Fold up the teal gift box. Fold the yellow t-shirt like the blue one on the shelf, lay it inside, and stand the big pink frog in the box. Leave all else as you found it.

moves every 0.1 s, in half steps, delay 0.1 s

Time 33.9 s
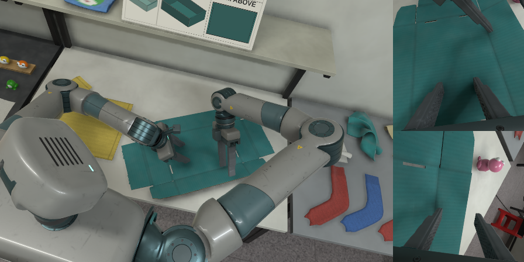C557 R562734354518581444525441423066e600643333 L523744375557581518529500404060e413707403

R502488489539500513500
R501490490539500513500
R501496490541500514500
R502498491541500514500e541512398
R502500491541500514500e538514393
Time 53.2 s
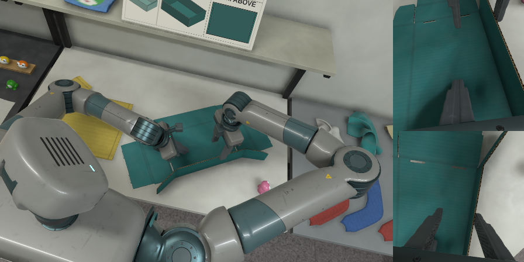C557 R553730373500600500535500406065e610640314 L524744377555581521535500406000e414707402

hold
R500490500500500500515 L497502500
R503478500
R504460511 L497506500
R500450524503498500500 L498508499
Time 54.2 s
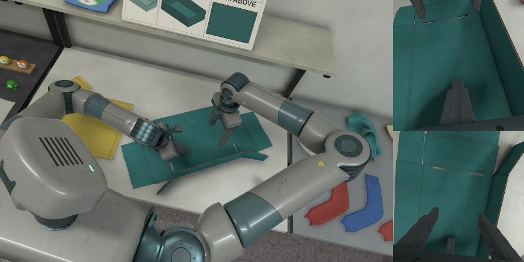C557 R549723387500600500536500407080e605637323 L524744376555581521535501406000e415708402

R471536573 L509510471
R472540571501500498500 L509510471
R472542569 L507510471
R473542564 L507510471
R475542556500500500500 L505510473
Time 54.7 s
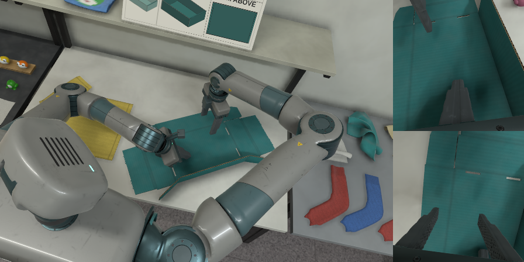C557 R543732402500600499536499407080e596640338 L526744371555581522535501406000e419709401

R483542541 L507510474
R489542525 L506510478
R494536513 L504510483
R498530506
hold
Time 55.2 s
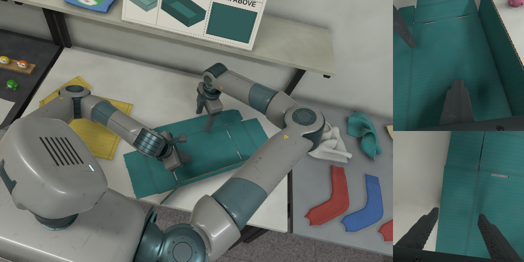C557 R540741410500600499536499407080e590646346 L528744368555581522535501406000e423710399

R498508499
hold
hold
hold
R497506500
R497512500500498500500
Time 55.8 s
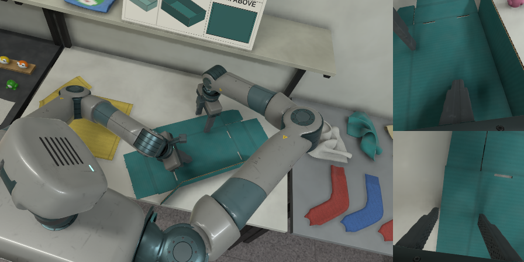C557 R540742410500600499536499407080e590648347 L528744367555581522535501406000e423710399

R496518502
R496516502e491506511
R497514500
R497510497
R498508499
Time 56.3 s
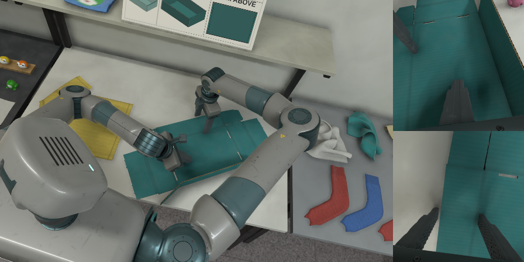C557 R540746410500600499537499407080e589649348 L528744367555581522535501406000e423710399

R498510499
hold
R500510497
hold
hold
R500510497502500501496
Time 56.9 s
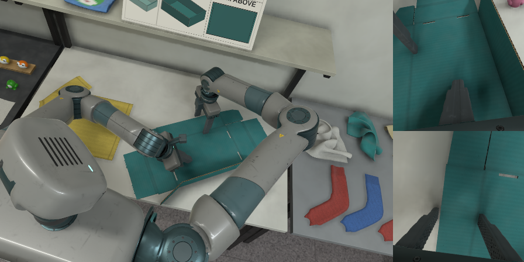C557 R540746410501600498537498407080e588649348 L528744367555581522535501406000e423710399

R500510494500500500500
R498510496500500500496
R500510494
R500510494502500501496
hold
hold
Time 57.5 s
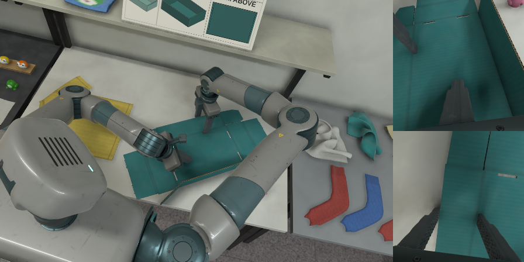C557 R540746410501600497537497407076e588649349 L528744367555581522535501406000e423710399

hold
R500508494502500501505
hold
R500508494504498501500
R500508494506498502500
hold
R500508494506500502500
R500508494506500502500
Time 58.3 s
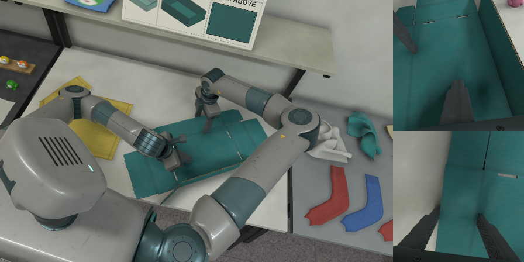C557 R540746410501600500537500407076e589649347 L528744367555581522535501406000e423710399

hold
R500506494506500502500
R500506494506500502500
hold
R500506494506500502500
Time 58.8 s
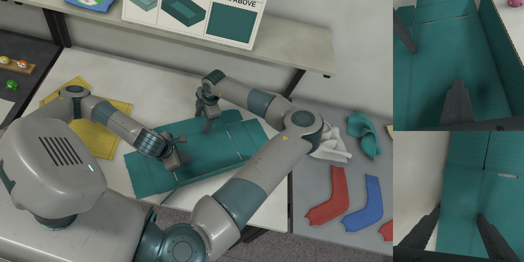C557 R540746410500600503537503407076e590649346 L528744367555581522535501406000e423710399

R500506494507500504500
R500504494509500505500
R500504494510500506500
R500502494512500505500
R501502493513500506500
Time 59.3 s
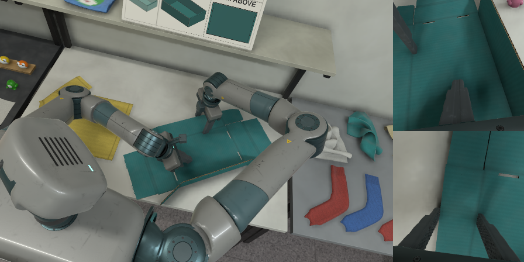C557 R540745410497600508537508407075e593649343 L528744367555581521535501406000e423710399

R501502493515500508500
R501500493515500508500
R501500493515498508500
R501500493516498506500
R501500493518498507500
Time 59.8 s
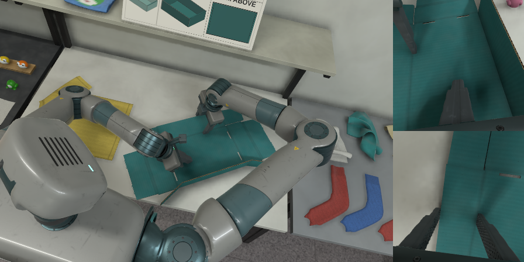C557 R540744409493598517537519409071e597649338 L528744367555581521535501406000e423710399

R501498496518500507500
R501498496518500507500
R502498494519500509500
R501498493519500509500
R501498493519500509500
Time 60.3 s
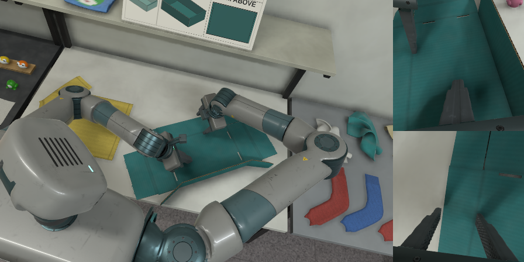C557 R540742409488595531535533412070e603651331 L528744367555581521535501406000e423710399

R501498493519500509500
R502498491519500509500e524514460
R502498491519500509500e523518459
R502498491518500507500e523518462
R502498491518500507500e520524462
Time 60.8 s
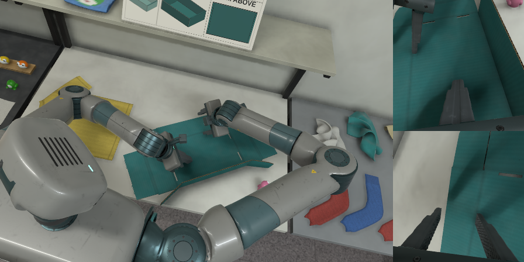C557 R541741408483588544533547418070e608654322 L528744367555581521535501406000e423710399

R504498490518500507500
R504500490519500509500
R504500490518500507500
R504500490516500506500
R504500490514500505500
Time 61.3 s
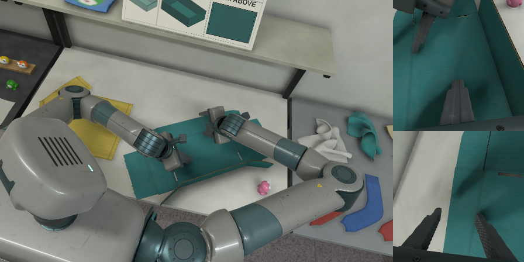C557 R541739407478580556530560426069e613659313 L528744367555581521535501406000e423710399

R502500489512500505500
R504502490509500505500
R502504491507500504500
R501504493
R501504493503500500500
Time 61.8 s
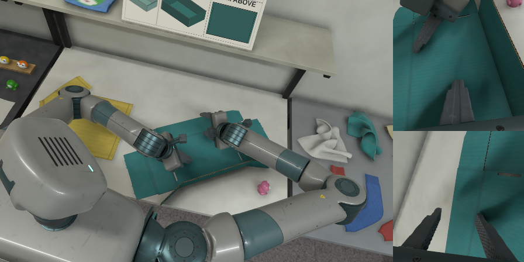C557 R541738406475573563527568432069e615664306 L528744367555581521535501406000e423710399

R500506494500500500500
hold
R501506496
hold
hold
R501498496498500499510
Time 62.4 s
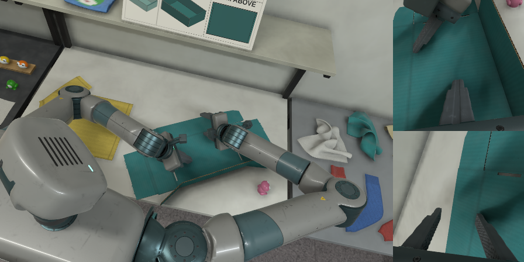C557 R541738406474572564527569433069e616665305 L528744367555581521535501406000e423710399

R500492497496500499500
R498492499490502496500
R497492503484500494500
R496496507475500489500
R496504507465500485500e470442574
